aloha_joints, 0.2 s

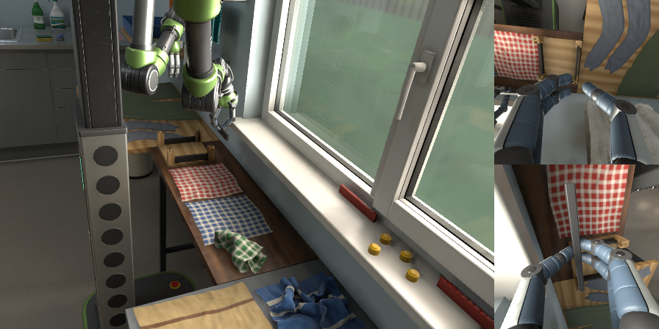R joints -62 19 74 -28 -78 -115, 350 220 200, -15 1 -99, -99 0 15, 3, tips 0 -10 144, 12 10 146, -12 11 146. L joints 53 -20 140 -23 -87 -149, 217 467 349, 0 0 -100, 0 100 0, 16, tips 0 18 146, 12 -15 146, -12 -15 146. Torso joints 834. Base. Camera -201 -1097 822, 41 78 -48, 91 -41 10
[0.919, -0.342, 2.444, -0.400, -1.517, -2.592, 0.13, 0.000, 0.018, 0.146, 0.012, -0.015, 0.146, -0.012, -0.015, 0.146, -1.086, 0.330, 1.284, -0.488, -1.366, -2.009, 0.03, 0.000, -0.010, 0.144, 0.012, 0.010, 0.146, -0.012, 0.011, 0.146, 0.834, 0.000, 0.000, 0.000]

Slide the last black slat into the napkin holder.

[0.916, -0.345, 2.448, -0.402, -1.518, -2.590, 0.12, 0.000, 0.017, 0.145, 0.012, -0.016, 0.147, -0.012, -0.016, 0.147, -1.085, 0.327, 1.290, -0.488, -1.367, -2.012, 0.00, 0.000, 0.015, 0.130, 0.012, -0.014, 0.132, -0.012, -0.013, 0.133, 0.834, 0.000, 0.048, 0.000]
